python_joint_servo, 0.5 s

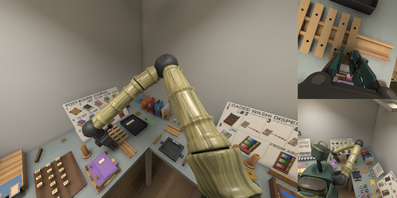R joints 119 18 52 118 -85 -72 -21, 615 -39 37, 13 -31 -94, -93 -36 -1, 23. Torso joints 560. Base. Head -29 30. Camera 129 -44 634, 76 -42 -50, -49 -87 0
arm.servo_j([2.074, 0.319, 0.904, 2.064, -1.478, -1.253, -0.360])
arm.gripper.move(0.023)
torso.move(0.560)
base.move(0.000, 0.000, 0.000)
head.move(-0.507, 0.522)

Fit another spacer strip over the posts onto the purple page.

arm.servo_j([2.078, 0.320, 0.901, 2.079, -1.473, -1.251, -0.334])
arm.gripper.move(0.019)
